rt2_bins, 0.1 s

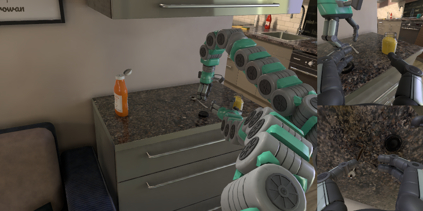R 717 -592 62, 3 -1 -100, -19 98 -2, 42, tips 0 -36 135, 12 23 131, -12 24 131. L 589 -555 71, 57 -81 -12, -82 -55 -14, 83, tips 0 51 145, 12 -50 147, -12 -49 147. Camera 143 466 589, 57 -69 -44, -76 -64 2

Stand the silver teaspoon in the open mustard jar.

0 130 126 126 128 127 121 192 128 129 128 128 125 128 128 126 128 135 133 131 127 129 129 85 128 128 128 128 128 128 128 128 128
